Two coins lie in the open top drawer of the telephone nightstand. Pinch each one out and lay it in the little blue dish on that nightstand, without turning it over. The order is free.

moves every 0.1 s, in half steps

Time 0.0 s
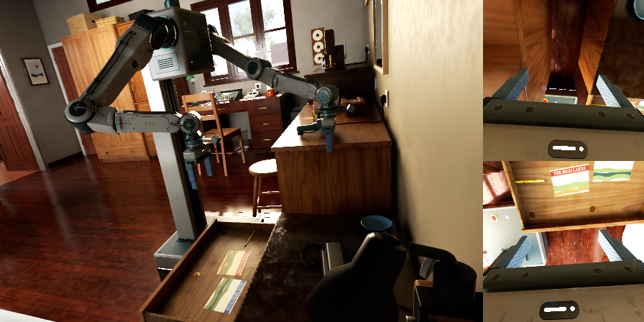C518 R453596495500600500467500406110e364521498 L581596544500600500467500406110e521508603

R499498502500500500460 L498496504
R496498498500500500460 L506486505
R494498495500500500460 L521470506499500497500
R488498487498500499460 L536448509498500495500
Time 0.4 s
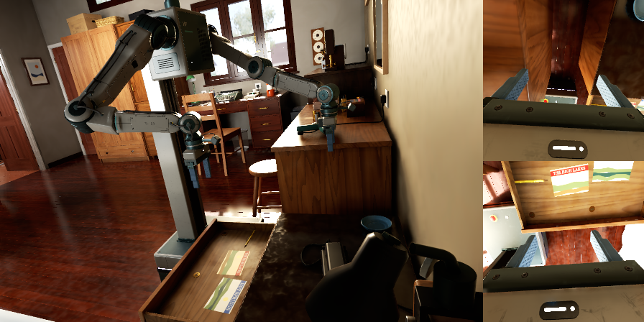C518 R452596495500600501467501406074e364521497 L583595544500600500467500406110e522507603

R486500484498500499460 L549430509497498492500
R482500478498500499474 L557414511498498490500
R480502474 L563402512498498490500
R477502470 L568388512496500489500
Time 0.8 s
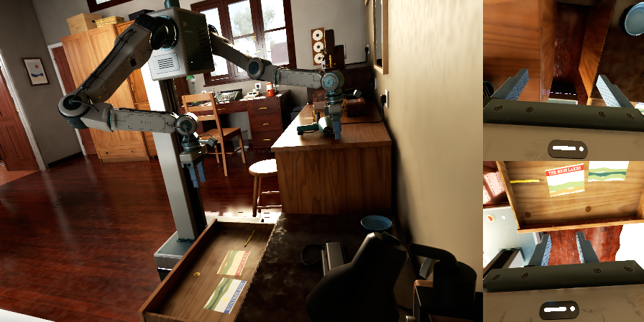C518 R450596491501600500467500406041e363516493 L592582545505600499467501405110e522508604

R475504470 L570378513496500489500
R474502467 L566368515496500489500
R472502466 L564358519497500487500
R471502463 L558354523497500487500
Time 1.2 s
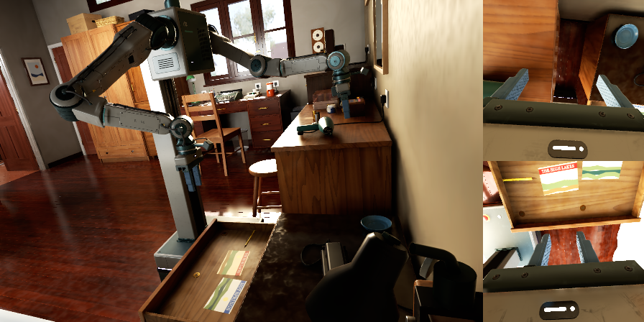C518 R446597486501600500467500406041e362508487 L603563547511599497467501405110e525505605

R471502463 L554350525496500487500
R471502463 L547348526495500488500
R471504463 L541348530495500488500
R471504463 L533352532495500488500
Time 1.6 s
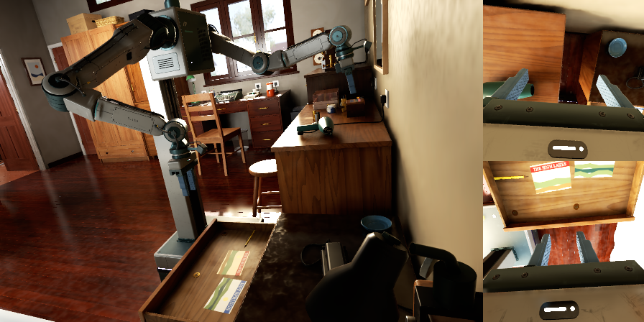C518 R442598480501600500466500406041e362499481 L610540551517598495467501405110e528503606

R473502464 L528356534495500488500
R472502466 L520362535496500489500
R474502467 L513370536496500489500
R475502470 L507382535496502491500
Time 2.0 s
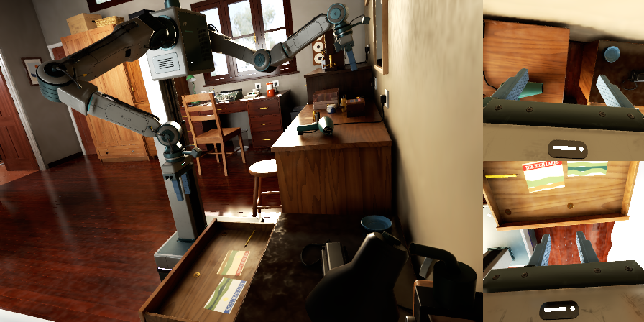C518 R438599475501600500466500406041e364491476 L613520555523597493467501406110e530500606

R478502473 L502392532496502491500
R480500477 L499406529
R483500480 L498420526496500494500
R488498485 L496440521
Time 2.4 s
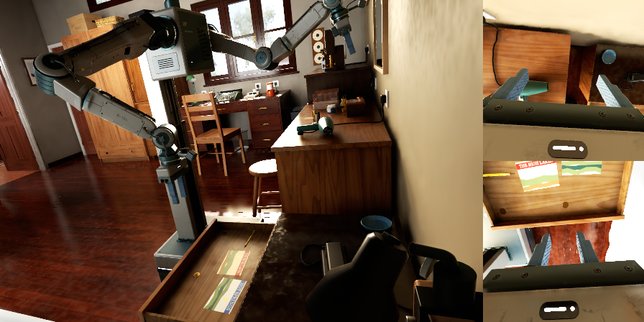C518 R435600471501600500466500406041e365486473 L614506559527596490467500406110e532497607

L497462514
hold
hold
hold
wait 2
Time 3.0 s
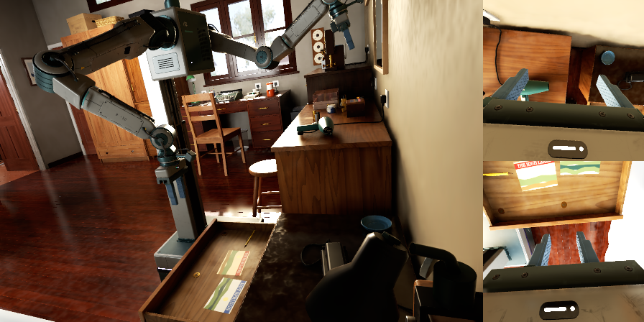C518 R435600470501600500466500406041e366485472 L614503560527596490467500406110e532497607

hold
R498494504 L497496505
R497494505
L497496505
L497496505
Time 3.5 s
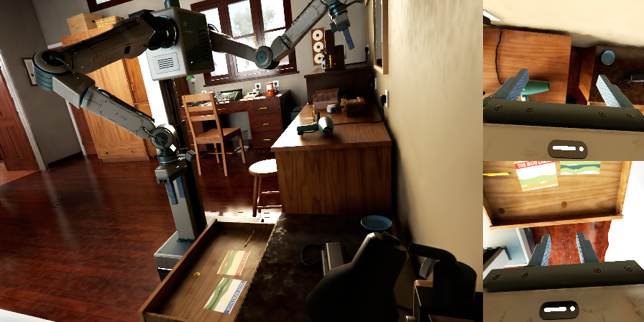C518 R434599470501600500466500406041e366484472 L613503561527596490467500406110e532497607

R496496503
hold
hold
hold
R499498502 L498498504
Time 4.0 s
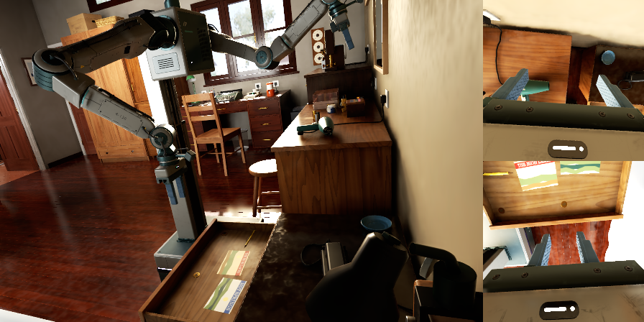C518 R434599470501600500466500406041e366484472 L613502561527596490467500406110e532497607

R499504502e498516504 L498504504e501506498
R499514502e498524504 L498514504e501514498
R499526502e499534502 L499526502e501526498
R499536502e500544500 L499538502e501538498
